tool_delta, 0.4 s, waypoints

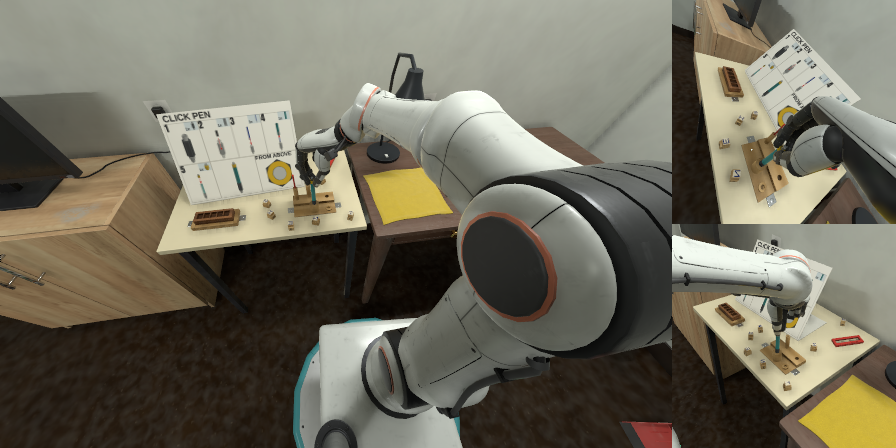R -68 460 537, -9 100 3, -79 -9 61, 2, tips 22 58 176, 34 82 177, 9 79 176, -14 61 79, -32 60 72. Base. Camera 605, 0 78 62, 100 0 0

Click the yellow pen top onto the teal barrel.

R500501493501500500498t502510497i498493498m500497499r500500500l501500500 B500500500
